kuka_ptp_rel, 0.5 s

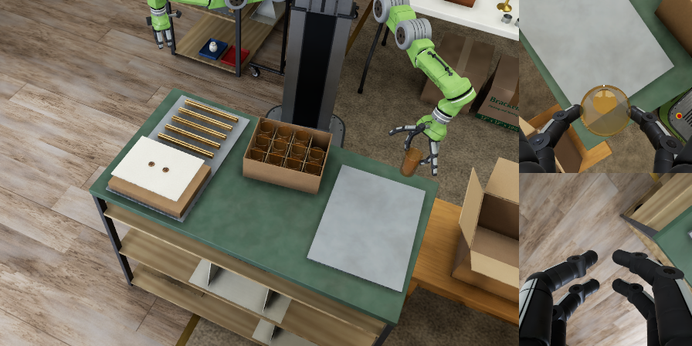R joints 66 -6 76 34 131 133 29, 268 -615 148, 0 0 -100, 81 59 0, 15, tips 19 -15 146, 18 15 147, -18 15 146, -18 -15 147. L joints 28 50 32 18 60 -111 55, 693 412 228, 31 -30 -90, -70 -71 0, 126, tips 18 98 131, 18 -104 128, -18 -34 148, -18 34 148. Torso joints 769. Base. Camera 1838 112 1482, -60 -11 -79, -22 97 3

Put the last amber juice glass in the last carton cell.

R: PTP_REL {A1 -0.02, A2 -0.06, A3 -0.05, A4 0.08, A5 0.04, A6 -0.07, A7 0.07}
R: GRIP(14.5)
L: PTP_REL {A1 -3.53, A2 -1.95, A3 4.19, A4 -1.82, A5 7.88, A6 -11.43, A7 -8.98}
